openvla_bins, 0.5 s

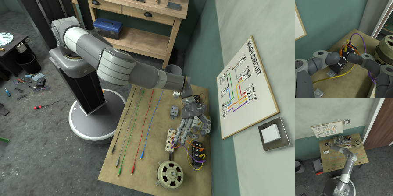R 264 192 671, 28 95 -12, -91 23 -34, 14, tips 0 -20 158, 30 125 157, 0 18 160, -30 126 155. Base. Camera 760, 11 -53 -84

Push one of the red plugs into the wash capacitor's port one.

87 56 154 191 118 157 24 128 128 128 128 128 128 128 128 128 128 126 129 128 128 128
